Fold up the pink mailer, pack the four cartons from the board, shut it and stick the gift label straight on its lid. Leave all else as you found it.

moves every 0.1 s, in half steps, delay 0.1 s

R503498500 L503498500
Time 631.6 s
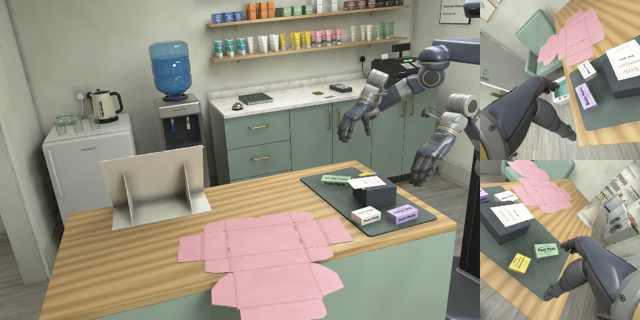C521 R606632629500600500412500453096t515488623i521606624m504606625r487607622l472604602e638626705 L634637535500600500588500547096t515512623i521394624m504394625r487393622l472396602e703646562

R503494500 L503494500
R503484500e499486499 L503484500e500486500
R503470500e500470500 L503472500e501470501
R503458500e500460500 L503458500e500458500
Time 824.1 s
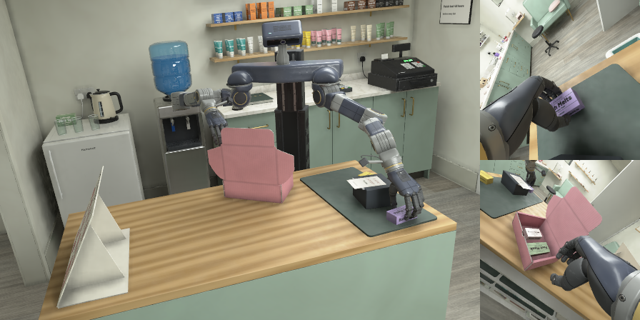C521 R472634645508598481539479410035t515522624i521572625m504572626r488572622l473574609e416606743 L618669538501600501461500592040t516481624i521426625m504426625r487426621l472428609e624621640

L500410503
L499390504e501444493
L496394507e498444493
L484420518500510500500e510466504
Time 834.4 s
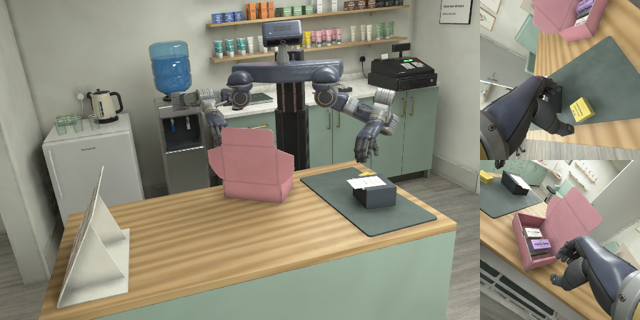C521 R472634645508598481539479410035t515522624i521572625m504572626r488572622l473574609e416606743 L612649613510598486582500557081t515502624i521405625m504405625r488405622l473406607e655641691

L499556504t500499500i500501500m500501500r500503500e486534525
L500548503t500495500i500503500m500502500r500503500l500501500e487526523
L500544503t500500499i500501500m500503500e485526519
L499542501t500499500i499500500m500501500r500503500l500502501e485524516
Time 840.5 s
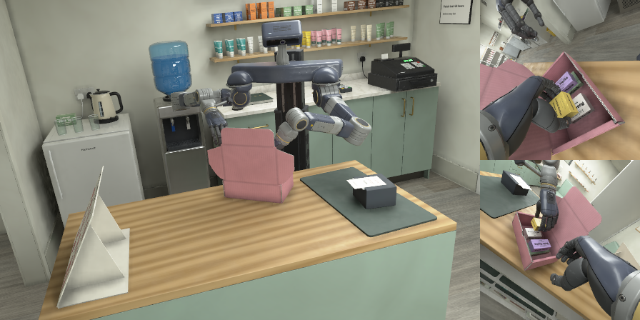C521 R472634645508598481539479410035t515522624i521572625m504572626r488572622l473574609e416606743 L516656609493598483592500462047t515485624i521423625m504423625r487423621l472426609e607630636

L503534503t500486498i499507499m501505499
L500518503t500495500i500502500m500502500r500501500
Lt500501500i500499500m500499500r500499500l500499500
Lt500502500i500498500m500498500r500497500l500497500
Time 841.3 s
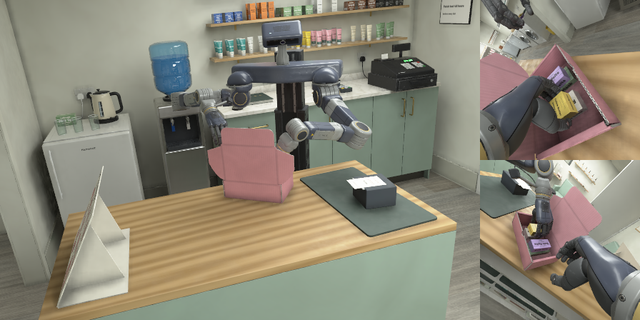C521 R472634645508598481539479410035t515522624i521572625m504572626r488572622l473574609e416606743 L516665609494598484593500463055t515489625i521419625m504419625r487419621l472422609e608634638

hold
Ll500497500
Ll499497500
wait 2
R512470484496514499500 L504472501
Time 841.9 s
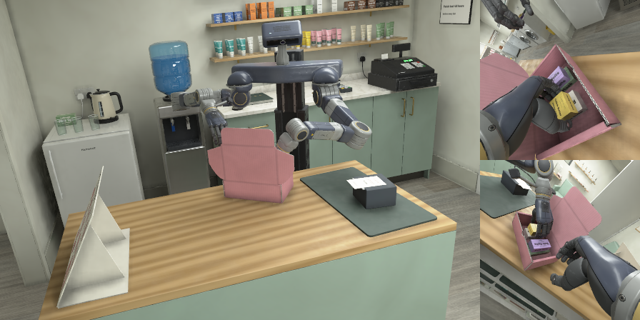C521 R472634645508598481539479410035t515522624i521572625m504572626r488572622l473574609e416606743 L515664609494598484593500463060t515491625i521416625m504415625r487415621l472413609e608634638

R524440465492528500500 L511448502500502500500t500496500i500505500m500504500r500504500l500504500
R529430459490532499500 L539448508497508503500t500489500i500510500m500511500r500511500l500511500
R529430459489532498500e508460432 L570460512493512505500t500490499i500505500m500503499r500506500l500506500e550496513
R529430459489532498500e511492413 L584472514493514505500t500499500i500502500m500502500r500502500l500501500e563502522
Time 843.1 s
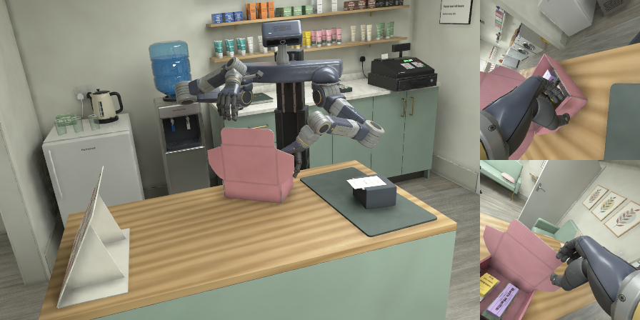C521 R487598614493595468478468408035t515522624i521572625m504572626r488572622l473574609e434586695 L535660612488597479587500452031t515477624i521431625m504431625r487431621l472429609e623637645

R520476415511522497500 Lt500495500i500505500m500505500r500505500l500505500
R512486448507514498500 L500498503t500495500i500505500m500505500r500505500l500506500
L500500503t500495500i500505500m500505500r500505500l500506500
L499508504t500495500i500505500m500505500r500505500l500506500
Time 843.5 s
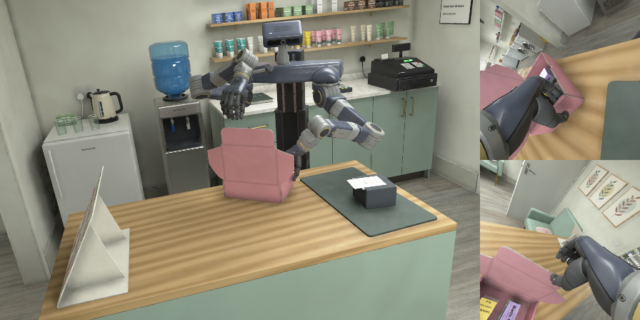C521 R491593597491597478464476410035t515522624i521572625m504572626r488572622l473574609e450580681 L535663612488597479587500452019t515472625i521437625m504437625r487437621l472435609e623638646

L496518504t500495500i500505500m500505500r500505500l500506500
L499514501t500495500i500505500m500505500r500505500l500506500
Lt500495500i500505500m500505500r500505500l500506500
R501500501 Lt499500500i500501500m500505500r500505500
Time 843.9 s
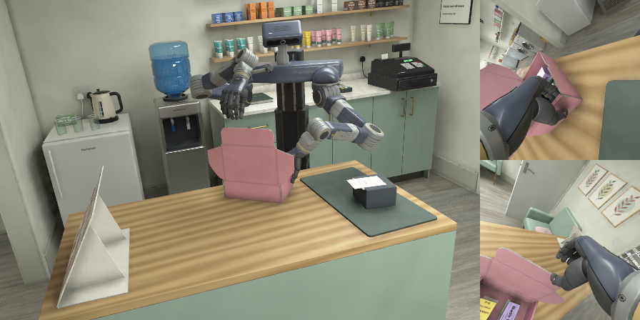C521 R491593597491597478464476410035t515522624i521572625m504572626r488572622l473574609e450579682 L535666612488597479587500452008t515466625i521442626m504443625r487443622l472443610e623640647

Lt500489496i500507497m500503498r500505500l501503500
Lt502474489i499514494m501506496
R499506501503500497500t500501500i500498500m500499500r500496500l500496500 Lt505461479i498521490m501509494r501505498
R500526500512500495500t501509499i500496499m500497499 Lt505460478i498522489m501510494r501507497
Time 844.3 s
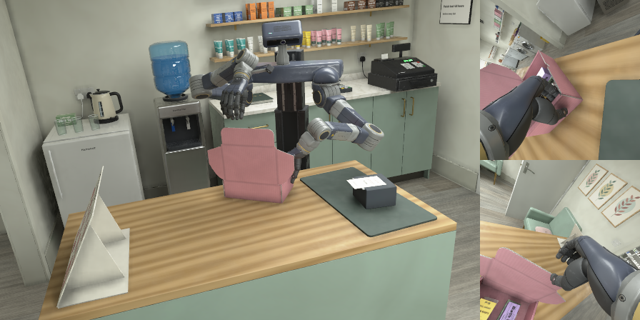C521 R491593597491597478464476410035t515522624i521572625m504572626r488572622l473574609e450580681 L535666612488597479587500451005t515464624i521444625m504445625r487447622l473447610e623640647

R501544501521500492500t500501500i500499500m500498500r500498500l500499500 Lm500511494l500501500
R500548503522500490500t500504500i500496500m500495500r500496500l500496500
R499544501519500491500t500502500m500495500e508514488
R497536500517500493500t500503500i500496500 Lm501510495r502507497
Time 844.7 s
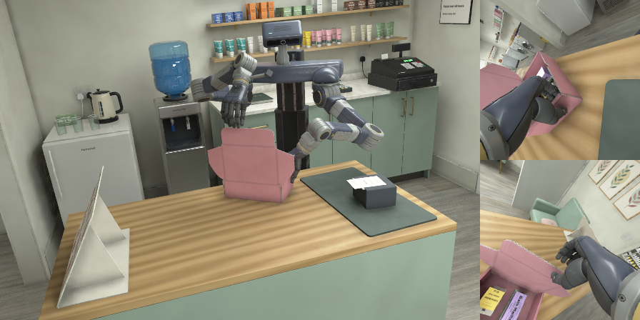C521 R491602597496599491463490408029t515525624i521569625m504569626r488568622l472571609e452583679 L535666612488597479587500451003t516463624i522444625m503446625r487448622l473448610e623640647

R499526501512500495500t500507498i500497499m500498499
R500512503t502520494i499490497m500495498
Rt500499500i500500501m500499500
R500498503t501506499i500496500m500497500r500495500l500495500
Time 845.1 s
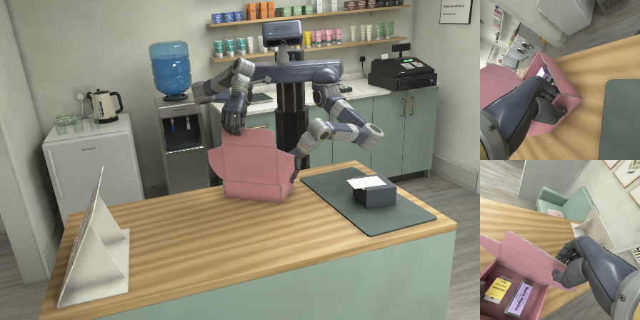C521 R491608597500600500462500407014t516534622i521563624m504564624r488565622l472567609e453585678 L535666612488597479587500451003t516463624i522444625m503446625r488448622l473448610e623640647

Rt499494503i501501501m500497501
Rt499498502i500496500r500495500l500495500
Rt499498502m500496501r500495500l500494500
Rt499502501i500497501m500496500r500495500l500494500
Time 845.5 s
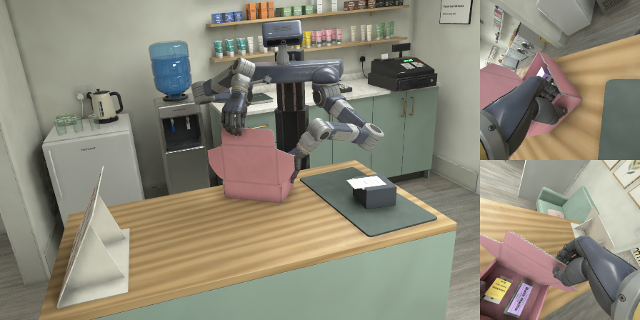C521 R491608597500600500462500407011t516535623i521561625m504560625r488560622l472562609e453585678 L535666612488597479587500451003t516463624i522444625m503446625r488448622l473448610e623640647

Rt500504500i500496500m500495500r500495500l500494500
Rt500505500i500496500m500495500r500494500l500494500
Rt500505500i500495500m500495500r500495500
Rt500504500i500495500m500496500 Lt504462479r501508496
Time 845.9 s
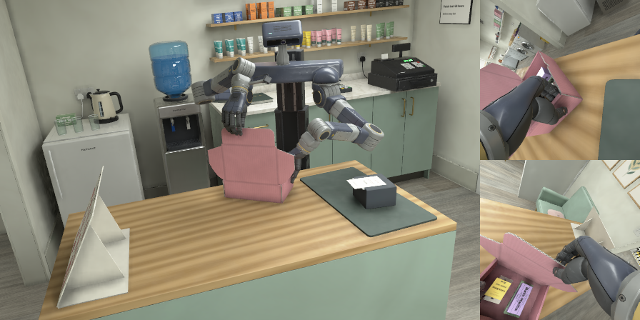C521 R491608597500600500462500407003t515537624i521556625m504555625r488555622l472555610e453585678 L535666612488597479587500451003t516463624i522444625m503446625r488448622l473448610e623640647

Rt500502500m500499500
Rt502517493i499493496m500496497r500496498l501498500
Rt504532484i499486493m501492495r501495498
Rt506541476i499482490m501489494r501493497
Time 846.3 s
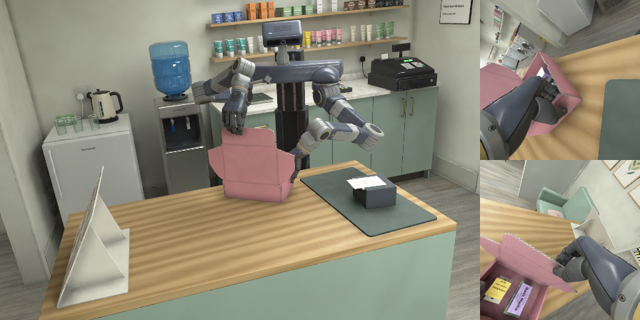C521 R491608597500600500462500407000t515538625i521552625m504553626r487552622l472552610e453585678 L535666612488597479587500451003t516463624i522444625m503446625r487448622l473448610e623640647

R499500504488502505500t506539477l501496499
R500502506474502511500i498481490m500488494
R500504508467502513500
R500506508467502513500i500482491m500489494
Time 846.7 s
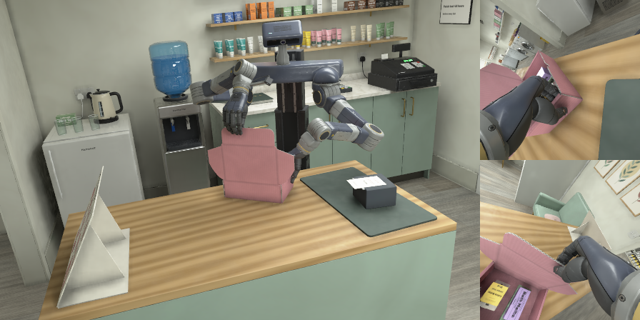C521 R491608597495599490463489408000t515540624i519552624m505552625r487552622l471552610e450586679 L535666612488597479587500451003t516463624i522444625m503446625r487448622l473448610e623640647

R499508507467502513500r502493497e477506517
R499512507467502513500e478506515
R499514507467504513500e482510511
R499516504465504512500l502493497e489512506
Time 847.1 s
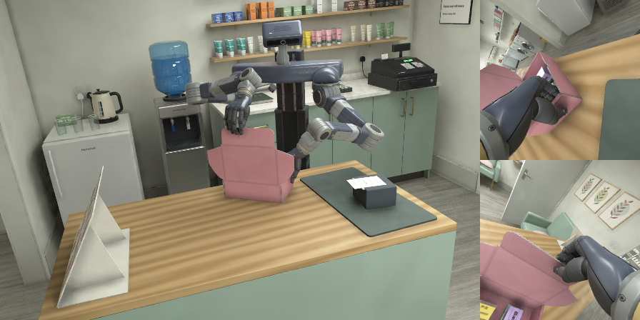C521 R492608598486593466467463413000t515540624i521552625m503552625r488552622l471554611e444587683 L535666612488597479587500451003t516463624i522444625m503446625r487448622l473448610e623640647

R497518503465504512500
R497522503467504513500
R497524500467504513500 Li497522489r502509495
R496528499465504512500t505537479r501492496l503492497
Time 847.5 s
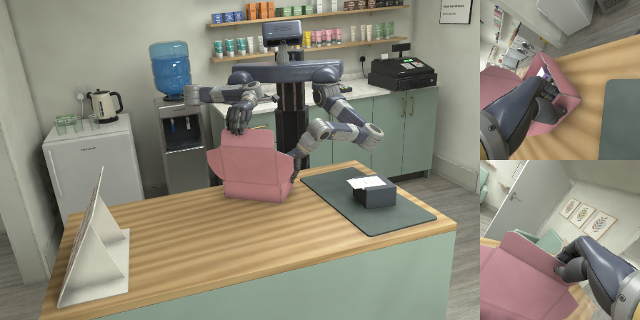C521 R492609598477579443472439426000t515541624i521552625m503552625r488553623l471555611e442589685 L535666612488597479587500451003t516463624i522444625m503446625r487448622l473448610e623640647

R496530499465504512500e504528490
R496530499465504512500e509526487
R496528499465504512500e512534484 Li497523489r501508496
R496528496465504512500e513536482
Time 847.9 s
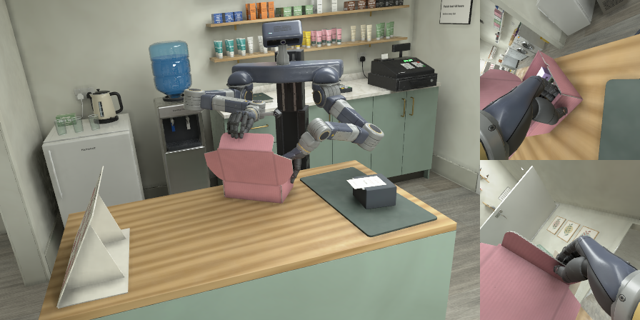C521 R491613597470559425479419445000t515541624i521552625m503552625r488552622l472553610e442594684 L535666612488597479587500451003t516463624i523444625m503446625r488448622l473448610e623640647

R494530495465502512500e516538482
R494534492465502512500e516542482
R491544486464502510500e523548478 Li500522489
R489554482464502510500
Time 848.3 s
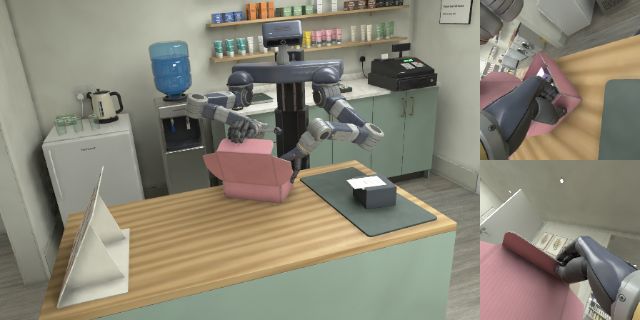C521 R491618595465535413488406467000t515541624i521552625m503552625r488552622l472552610e444601681 L535666612488597479587500451003t515463624i520445625m503446625r488448622l473448610e623640647

R492542488476502508500
hold
R497506500
hold
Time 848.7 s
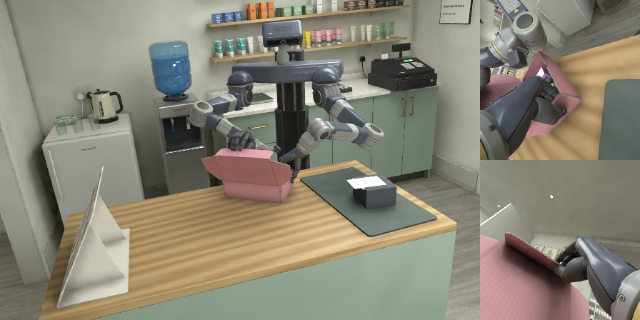C521 R489625593463517409495401484000t515540624i521552625m503552625r488552622l472550609e448609678 L535666612488597479587500451003t515463624i520445625m503446625r488448622l473448610e623640647

R497502500500502497500t504533483i498485493m502490495r501495498l501498499
R497496503505502494500t501515494i499493497m501496498r500498499l501499500
R499486504517502491500t500499500i501500500m500501500r500501500l500501500
R497480506521502489500t500498500i503502500m500502500r500502500l500502500
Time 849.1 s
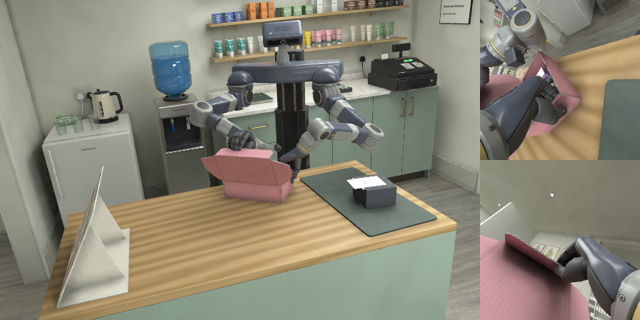C521 R490624593463521409493402480000t515539624i518552624m503553625r488552622l472550609e447608678 L535666612488597479587500451003t515463624i520445625m503446625r488448622l473448610e623640647

R499478507521502489500t500501500i501500500m499500500r501500500l500500499
R500478508519500491500t500500499i501501500m500501500r500501500l500501500e489472509 Le500500500
R502478507521500492500t500498500i501502500m500502500r500502500l500502500e489468509
R500478506521500492500t500490500i501511500m500511500r500513499l500516501e492472509
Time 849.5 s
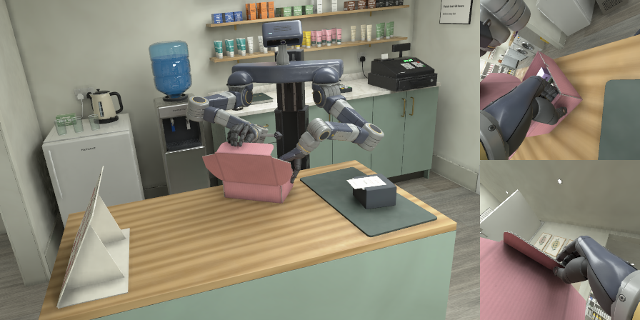C521 R490620594465538414486407465002t515538624i521554625m502554625r488554622l472552609e444603680 L535666612488597479587500451003t515463624i520444625m503446625r488448622l473448610e623640647

R502476507519500491500t500495500i500505500m501505500r500506500l501511500
R508468524519500491500t500490500i500511501m501510500r500510500l502515499
R515458540518500492500t500498500i500504501m501502500r500502500l501504499
R517450556518500492500t500490500i500511500m501510500r500510500l500510500e491468513
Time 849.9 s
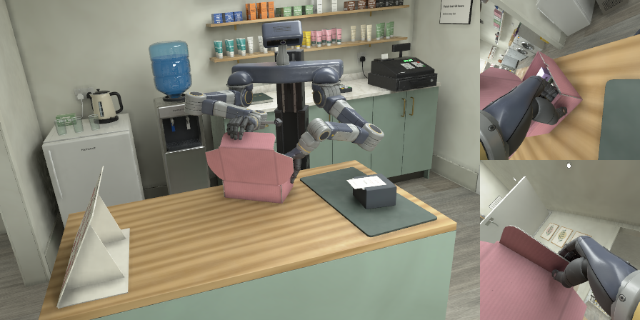C521 R491615598468553421480415451020t515529624i521564625m503564625r488564622l473567609e442597682 L535666612488597479587500451003t515463624i520445625m503446625r488448622l473448610e623640647

R513446566517500491500t500485500i500516500m501516500r500511500l499515500e490462518
R482468559515498484500t500481500i500519500m500520500r500517500l500518500e465484539
R444498541513494474500r500513500l500512500e436516568 Lt504463480r501508495
R418518528513494468500m500507500r500511500e420534592
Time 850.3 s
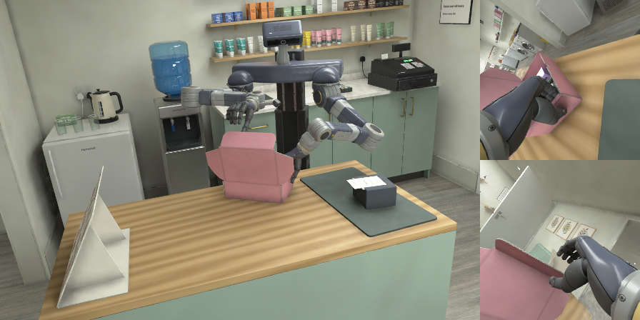C521 R491607610475565428473424441054t515513624i521582626m504582625r488579622l473584609e438591688 L535666612488597479587500451003t515463624i520444625m503446625r488448622l473448610e623639647

R409524523512494465500e425542604
R409524523512492465500l500502500e435548614
R412524526511492467500e451546614
R413524524511494467500l500501500e465538611 Le500498500
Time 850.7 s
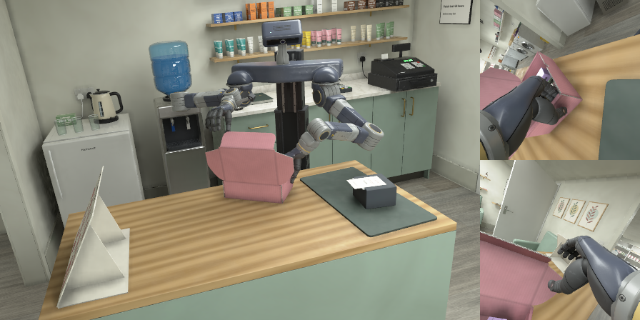C521 R472613615497576435459440432062t515508624i521585626m504586625r488586622l473588609e422600710 L535666612488597479587500451003t515463624i520444625m503446625r488448621l473448610e623639647

R412524523511494467500e477530603 L500498503
R417528514511492467500e488526588 Le498502496
R427530504511494467500e493518564 Lr501507496
R443532492507500466500
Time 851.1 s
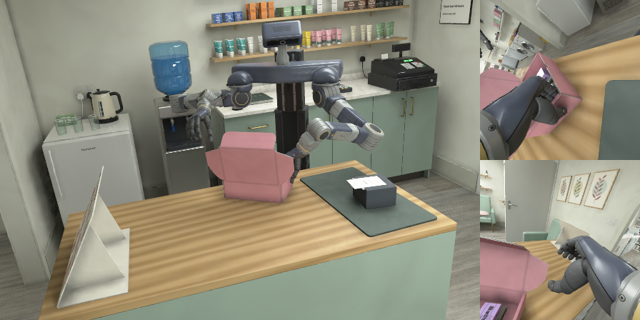C521 R454619619520579442449458425063t515508624i521585626m504586625r488587622l473588609e416607733 L535666612488597479587500451003t515463624i520444625m503446625r488448621l473448610e623639647

R459534482504504466500
R472538472504506466500
R480540463503508467500
R484542458501510466500e507536468
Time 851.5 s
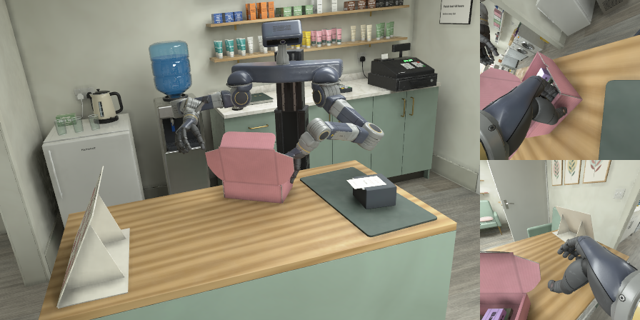C521 R446627613539573444438476425063t515508624i521585626m504586625r488587622l473588609e416613736 L535666612488597479587500451003t515463624i520444625m503446625r488448621l473448610e623639647

R484542458502510464500
R482540460504508466500
R484542458503508467500
R484542458501508466500
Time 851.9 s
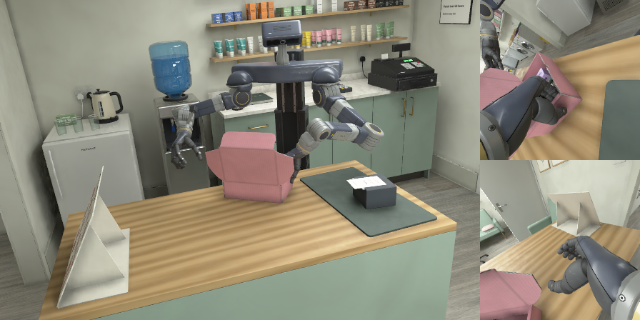C521 R442636604554562443430496429063t515508624i521585626m504586625r488587622l473588609e418621729 L535666612488597479587500451003t515463624i520444625m503446625r488448621l473448610e623639647

R484540461501508466500 Lr501506497
R489526474502506477500
R497508492501504493500
Re497490497
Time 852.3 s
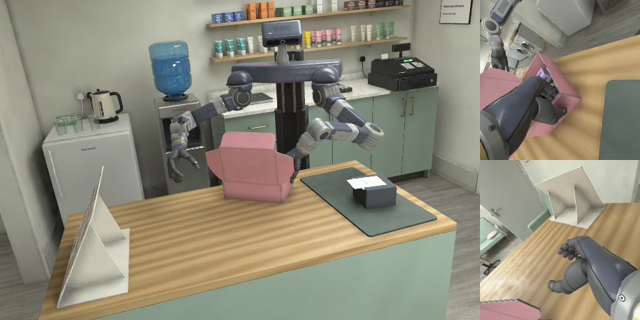C521 R440643596563551441427511432063t515508624i521585626m504586625r488587622l473588609e421628722 L535666612488597479587500451003t515463624i520444625m503446625r488448621l473448610e623639647

hold
hold
R501500501
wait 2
R503498500
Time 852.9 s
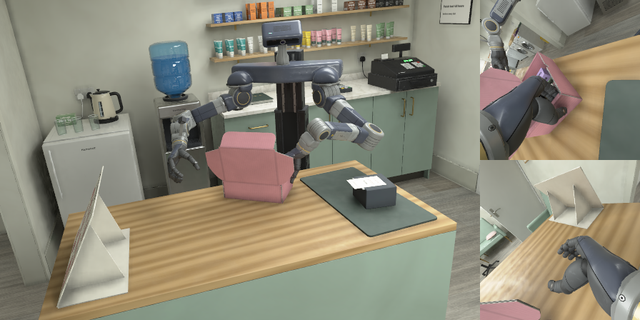C521 R440643596562551441427511433063t515508624i521585626m504586625r488587622l473588609e421627722 L535666612488597479587500451003t515463624i520444625m503446625r488448621l473448610e623639647

hold
hold
hold
R534496498500498500500 L501506501
R564494501497496500500 L501512501
